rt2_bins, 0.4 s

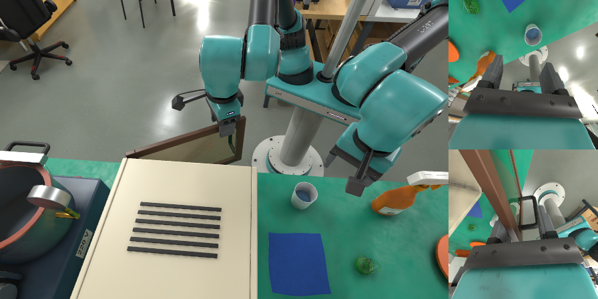R 703 -154 1118, -1 1 -100, -60 -80 0, 47. L 696 155 1143, 0 0 -100, -22 -98 0, 68. Camera 1048 53 1587, -49 -28 -83, -51 86 0

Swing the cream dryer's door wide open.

0 103 78 127 128 128 184 128 148 129 105 128 127 96 95
